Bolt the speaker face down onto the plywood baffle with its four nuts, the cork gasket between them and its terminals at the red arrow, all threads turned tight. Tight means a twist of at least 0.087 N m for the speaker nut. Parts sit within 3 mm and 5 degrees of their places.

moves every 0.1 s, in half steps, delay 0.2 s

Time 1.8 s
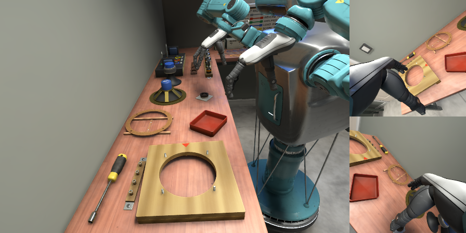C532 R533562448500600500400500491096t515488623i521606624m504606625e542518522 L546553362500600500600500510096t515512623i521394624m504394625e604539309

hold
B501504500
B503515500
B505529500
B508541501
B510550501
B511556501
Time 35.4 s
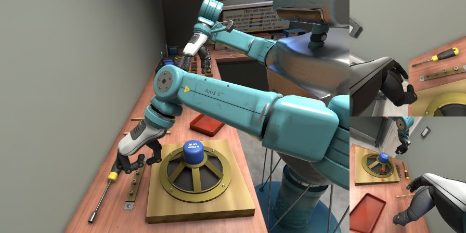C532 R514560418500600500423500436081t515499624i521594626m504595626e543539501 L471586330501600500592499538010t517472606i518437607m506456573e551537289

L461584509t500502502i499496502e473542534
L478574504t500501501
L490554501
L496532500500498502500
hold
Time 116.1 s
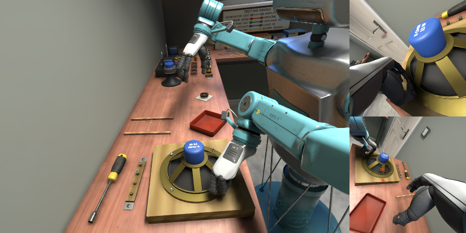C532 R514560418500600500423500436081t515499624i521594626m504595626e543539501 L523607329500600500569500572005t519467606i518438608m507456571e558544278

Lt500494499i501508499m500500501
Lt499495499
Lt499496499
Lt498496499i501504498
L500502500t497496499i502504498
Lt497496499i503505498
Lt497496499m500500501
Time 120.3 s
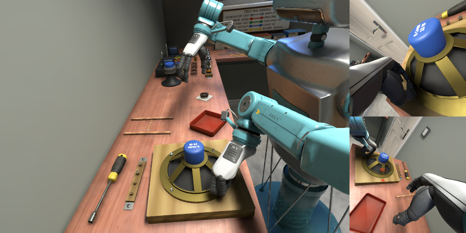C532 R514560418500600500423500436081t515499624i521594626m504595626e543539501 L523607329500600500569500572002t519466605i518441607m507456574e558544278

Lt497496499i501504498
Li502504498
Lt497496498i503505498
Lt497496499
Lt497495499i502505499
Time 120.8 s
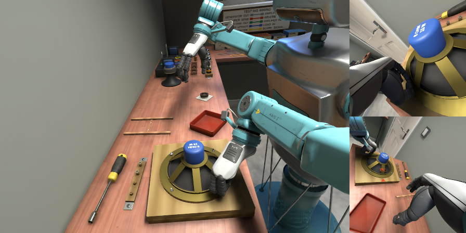C532 R514560418500600500423500436081t515499624i521594626m504595626e543539501 L523607330500600500569500572000t517464606i520443608m507456574e558544279

hold
Lt499495499
Lt497501500i502500499
Lt495503500i504497499
Lt497504500
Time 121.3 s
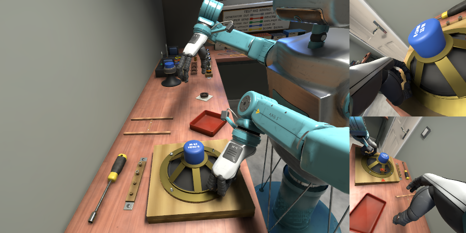C532 R514560418500600500423500436081t515499624i521594626m504595626e543539501 L523607330500600500569500572000t512462606i524445608m507456574e558544279

Lt501503500i500495501
Lt506503500i495495501
Lt510503500i492495501
Lt509502500i493498500
Lt505500500i496502500
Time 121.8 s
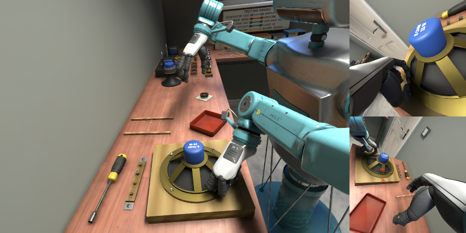C532 R514560418500600500423500436081t515499624i521594626m504595626e543539501 L523607329500600500569500572002t511466606i525441608m507456574e558544278

Lt501497499i499505499
Lt500494499i501507499
Lt499495499i501506499
hold
Lt498496499i501504498
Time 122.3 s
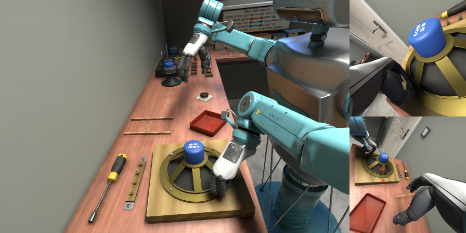C532 R514560418500600500423500436081t515499624i521594626m504595626e543539501 L523607329500600500569500572001t519465605i519442608m507456574e558544278

Lt498496499i502504498
Lt497496499i502505498
Lt497495498i503505498
Lt497495498
Li502505498
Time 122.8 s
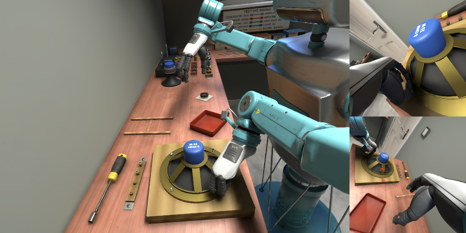C532 R514560418500600500423500436081t515499624i521594626m504595626e543539501 L523607330500600500569500572000t515464606i521444608m507456574e558544278

Lt499495499
Lt497500500i502501500
Lt496502500i503498500
Lt496503500i504497500
Lt499503500i501496500
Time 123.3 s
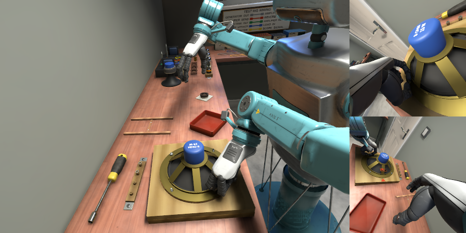C532 R514560418500600500423500436081t515499624i521594626m504595626e543539501 L523607329500600500569500572000t511462606i525446608m507456574e558544279

Lt504503500i497494501
Lt509503500i493494501
Lt510503500i492496500
Lt506501500i494500500
Lt503498499i498504499
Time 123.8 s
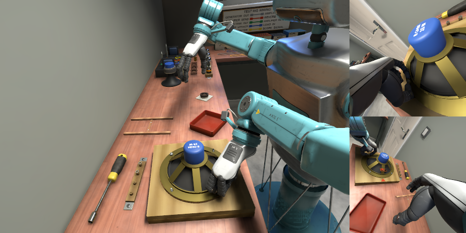C532 R514560418500600500423500436081t515499624i521594626m504595626e543539501 L523607330500600500569500572004t515467606i522439608m507456574e558544278

Lt500495499i500507499
Lt500494499i501507499
Lt499496500i501505499
Lt498496499
Li502504498
Lt497496498i502505498
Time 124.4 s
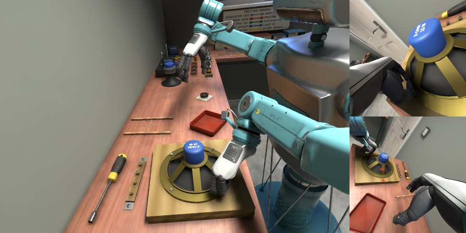C532 R514560418500600500423500436081t515499624i521594626m504595626e543539501 L523607330500600500569500572000t519465606i519443608m507456574e558544278

Lt497496498i503505498
Lt497495499
Lt497495499i502505498
hold
Lt499495499
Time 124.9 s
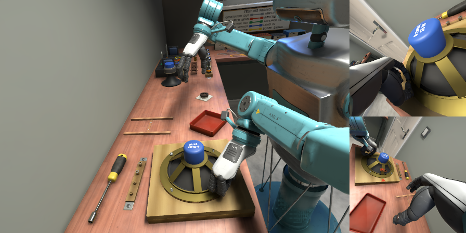C532 R514560418500600500423500436081t515499624i521594626m504595626e543539501 L523607330500600500569500572000t514463606i522444608m507456574e558544279

Lt497501500i503499500
Lt495503500i504497500
Lt497504500i503496500
Lt502504500i499495501
Lt507503500i494495501
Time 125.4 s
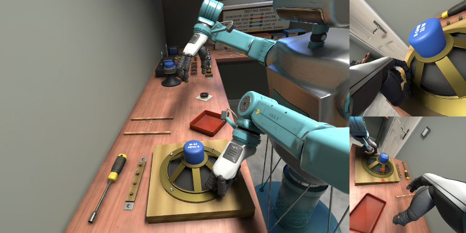C532 R514560418500600500423500436081t515499624i521594626m504595626e543539501 L523607329500600500569500572000t509463606i526445607m507456574e558544278

Lt510503500i492496501
Lt508501500i493499500
Lt505499500i497502500
Lt501496499i499505499
Lt500494499i501507499
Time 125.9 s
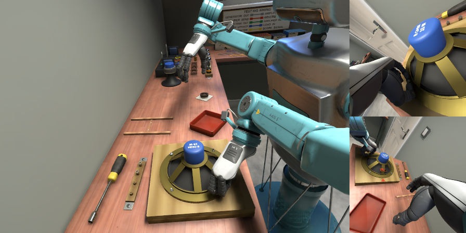C532 R514560418500600500423500436081t515499624i521594626m504595626e543539501 L523607329500600500569500572005t518467606i519439608m507456574e558544278

Lt499495499
Lt499496499i501505498
Lt498496499
Lt497496499i502504498
Lt497496498i503505498
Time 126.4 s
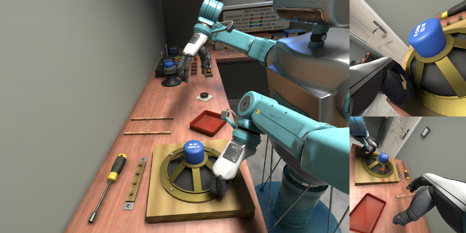C532 R514560418500600500423500436081t515499624i521594626m504595626e543539501 L523607330500600500569500572000t519464606i519443608m507456574e558544278

Lt497495498i503505498
Lt497495498i502505498
Lt498495499i502505498
hold
Lt497500500i502500500
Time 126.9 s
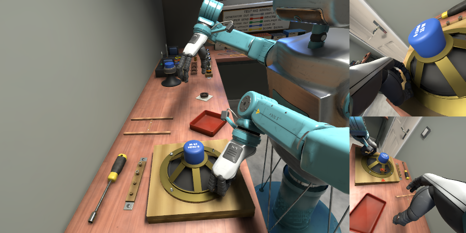C532 R514560418500600500423500436081t515499624i521594626m504595626e543539501 L523607330500600500569500572000t514463606i523444608m507456574e558544279

Lt495503500i503497500
Li503496500
Lt500503500i501495501
Lt506503500i496495501
Lt509503500i492495501
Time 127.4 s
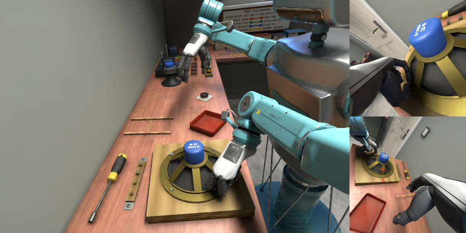C532 R514560417500600500423500436081t515499624i521594626m504595626e543539501 L523607329500600500569500572000t508464606i527444607m507456574e558544278

Lt509502500i492497500
Lt506500500i496501500
Lt503498499i499505499
Lt500495499i500507499
Lt499495499i501506499
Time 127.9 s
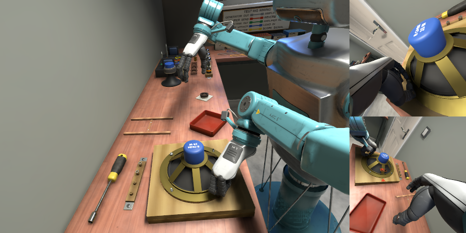C532 R514560418500600500423500436081t515499624i521594626m504595626e543539501 L523607329500600500569500572005t518467606i519439608m507456574e558544278

hold
Lt498496499i501504498
Lt498496499i501504498
Lt497496498i502505498
Lt497495498i503505498
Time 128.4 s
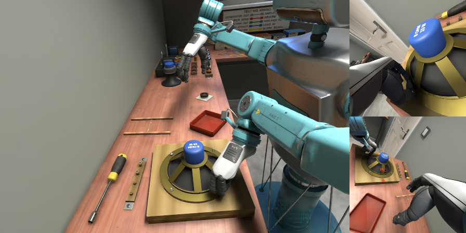C532 R514560418500600500423500436081t515499624i521594626m504595626e543539501 L523607330500600500569500572000t518464606i519443608m507456574e558544278

Lt497495499
Lt498495499i502505498
Lt498495499
Lt497499500i502501500
Lt496502500i503498500
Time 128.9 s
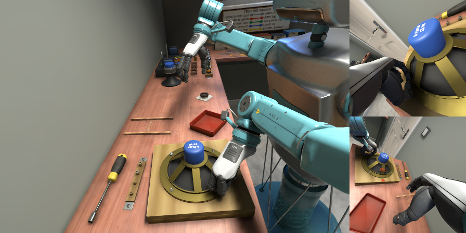C532 R514560418500600500423500436081t515499624i521594626m504595626e543539501 L523607330500600500569500572000t513463606i524445608m507456574e558544279

Lt496503500i504497500
Lt498503500i502496500
Lt503503500i498495501
Lt508503500i494495501
Lt510503500i491496501
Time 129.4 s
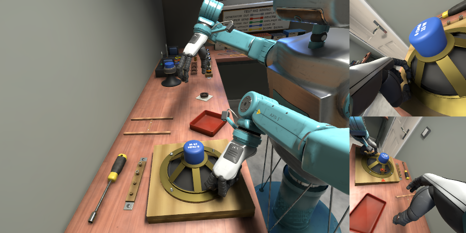C532 R514560417500600500423500436081t515499624i521594626m504595626e543539501 L523607329500600500569500572000t508465606i527443607m507456574e558544278

Lt507501500i493499500
Lt503498499i497503499
Lt501495499i500506499
Lt500494499i501507499
Lt499496499
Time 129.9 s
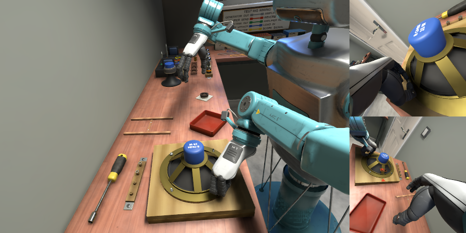C532 R514560418500600500423500436081t515499624i521594626m504595626e543539501 L523607329500600500569500572003t519466606i518440608m507456574e558544278

Li501505498
Lt498496499i502504498
Lt497496499
Lt497496499i503505498
Lt497495498
Lt497495498i502505498
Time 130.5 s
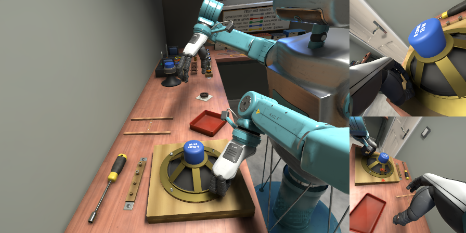C532 R514560418500600500423500436081t515499624i521594626m504595626e543539501 L523607330500600500569500572000t517464606i520443608m507456574e558544278

Lt498495499
Li501505498
Lt497500500i503501500
Lt495503500i504498500
Lt496503500i503496500
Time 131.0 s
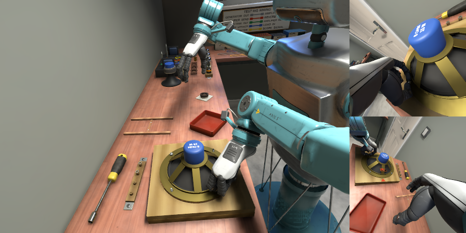C532 R514560418500600500423500436081t515499624i521594626m504595626e543539501 L523607330500600500569500572000t512462606i524445608m507456574e558544279

Lt501503500i500495500
Lt506503500i495494501
Lt510503500i492495501
Lt509502500i493498500
Lt505500499i496502499
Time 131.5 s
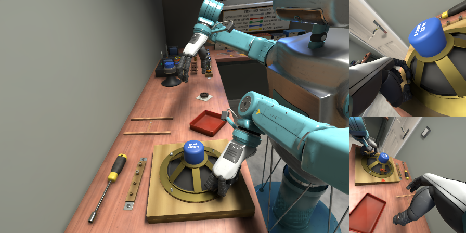C532 R514560418500600500423500436081t515499624i521594626m504595626e543539501 L523607329500600500569500572002t511466606i525441608m507456574e558544278

Lt502497499i499505499
Lt500494499i500507499
Lt499495499i501506499
hold
Lt498496499
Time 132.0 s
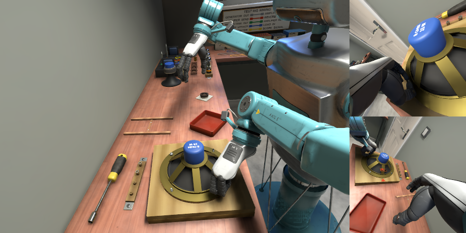C532 R514560418500600500423500436081t515499624i521594626m504595626e543539501 L523607329500600500569500572001t519465605i518442608m507456574e558544278

Lt498496499i502505498
Lt497496499
Lt497495499i503505498
Lt497495499i503506498
Lt497495499
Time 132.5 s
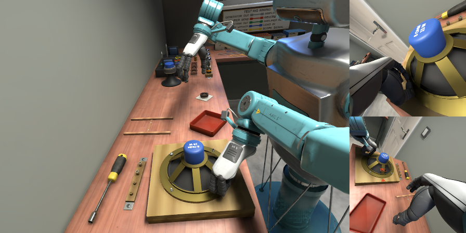C532 R514560418500600500423500436081t515499624i521594626m504595626e543539501 L523607330500600500569500572000t517464606i520443608m507456574e558544279

hold
Lt497499500i501501500
Lt496502500i503498500
Lt496503500i504497500
Lt499503500i501496500
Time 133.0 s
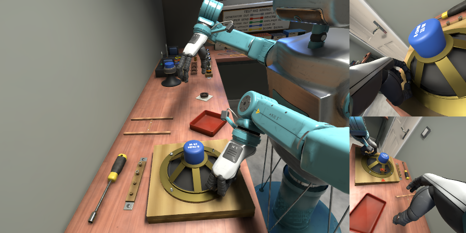C532 R514560418500600500423500436081t515499624i521594626m504595626e543539501 L523607330500600500569500572000t511462606i525445608m507456574e558544279

Lt504503499i497495500
Lt509503499i493495500
Lt510502499i492497500
Li495500500
Lt503498500i498504500
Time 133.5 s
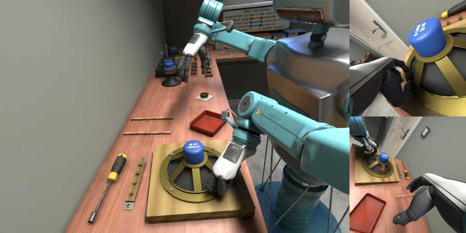C532 R514560418500600500423500436081t515499624i521594626m504595626e543539501 L523607330500600500569500572004t513467606i523440608m507456574e558544278

Lt500495500i500507499
Lt500494500i501507499
Lt499496500
Lt498496499
Lt497496498i501504498
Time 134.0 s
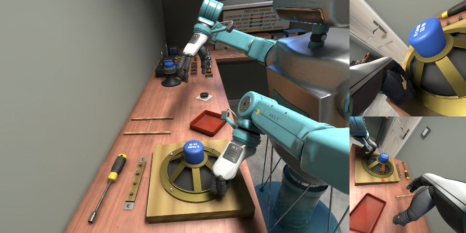C532 R514560418500600500423500436081t515499624i521594626m504595626e543539501 L523607329500600500569500572001t519465606i519443608m507456574e558544278

Lt497496498i502505498
Lt497496499i503505498
Lt497495499
Lt497495499i502506498
Lt497495499
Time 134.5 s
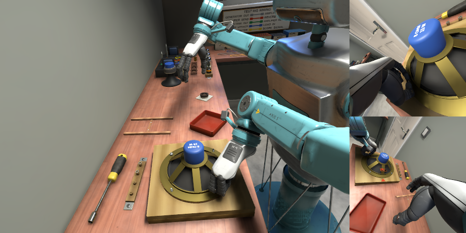C532 R514560418500600500423500436081t515499624i521594626m504595626e543539501 L523607330500600500569500572000t516464606i521443609m507456574e558544279

hold
Lt497501500i503500499
Lt496503499i504497499
hold
Lt502503500i499495501
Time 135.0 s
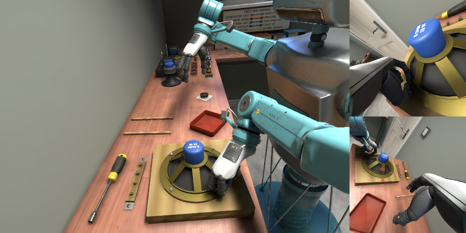C532 R514560418500600500423500436081t515499624i521594626m504595626e543539501 L523607330500600500569500572000t511462606i525445608m507456574e558544279

Lt507503500i494495501
Lt510503500i491495501
Lt508501500i493499500
Lt504499500i497502499
Lt501496500i500506499
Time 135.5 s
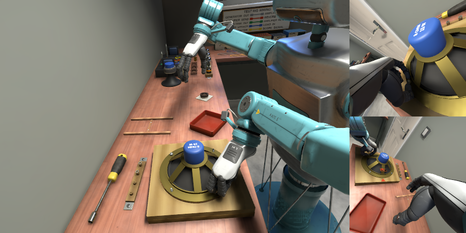C532 R514560418500600500423500436081t515499624i521594626m504595626e543539501 L523607329500600500569500572004t515467606i521439608m507456574e558544278

Lt500494499i501507499
Lt499495499i501506499
hold
Lt498496498
Lt498496498i502505498
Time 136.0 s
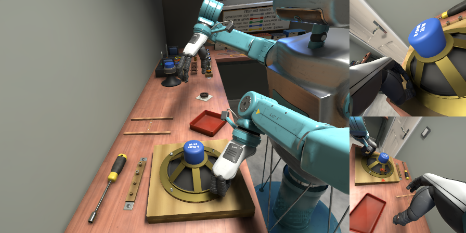C532 R514560418500600500423500436081t515499624i521594626m504595626e543539501 L523607329500600500569500572000t519465606i519443608m507456574e558544278

Lt497496499i503505498
Lt496495499i503505498
Li502506498
Lt497494499i501506498
hold
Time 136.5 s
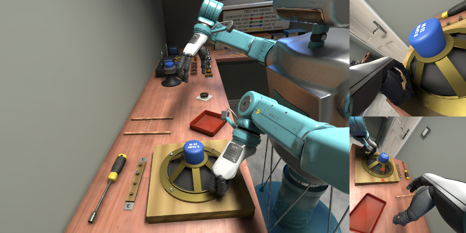C532 R514560418500600500423500436081t515499624i521594626m504595626e543539501 L523607330500600500569500572000t515464606i522443609m507456574e558544279

Lt497500500i502500499
Lt496503499i503498499
Li503497499
Lt500503500i501496501
Lt505503500i496495501
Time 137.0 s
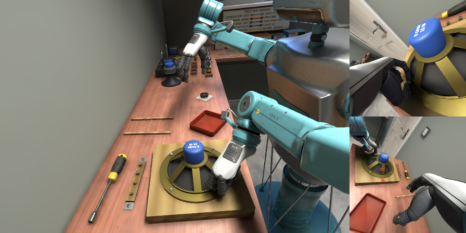C532 R514560418500600500423500436081t515499624i521594626m504595626e543539501 L523607329500600500569500572000t510463606i526445608m507456574e558544278

Lt509503500i492495501
Lt509502500i492497500
Lt506500500i495501500
Lt503497500i499504499
Lt501495499i501507499
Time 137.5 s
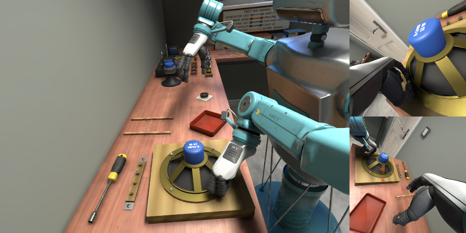C532 R514560418500600500423500436081t515499624i521594626m504595626e543539501 L523607329500600500569500572005t516467606i520439608m507456574e558544278

Lt499495499i501507499
Li501505499
Lt498496499
Lt498496499i502504498
Lt497496499
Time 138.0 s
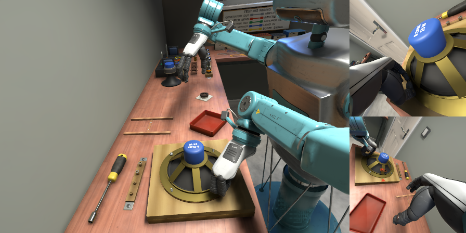C532 R514560418500600500423500436081t515499624i521594626m504595626e543539501 L523607330500600500569500572000t518465606i519443609m507456574e558544278

Lt497495498i503505497
Lt496495498
Lt497495498i502506497
Lt498495499i501506498
Lt497499500i502502500
